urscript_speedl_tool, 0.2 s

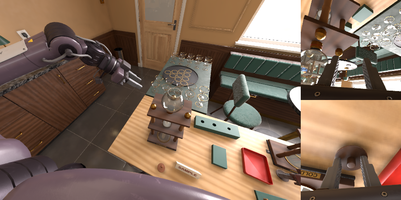R 773 720 48, 0 97 26, -100 0 2, 32. L -56 302 367, 70 71 11, -15 0 99, 40. Base. Head 11 49. Camera 745, 0 76 66, 100 0 0

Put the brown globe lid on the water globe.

speedl(in_tool([0.000, 0.000, 0.000, 0.00, 0.00, 0.00]), a=5) # right
rq_move(255) # right
speedl(in_tool([0.000, 0.000, 0.000, 0.00, 0.00, 0.00]), a=5) # left
rq_move(163) # left
set_base([0.000, 0.000, 0.00])
set_head([0.00, 0.00])
